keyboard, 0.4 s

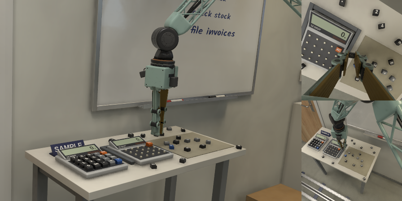R 55 369 1392, 0 100 1, 47 -1 88, 19. Base. Camera 1248, 1 19 98, 100 -8 0

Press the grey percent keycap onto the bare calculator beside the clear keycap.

> a7 f14 s50 e17 x19
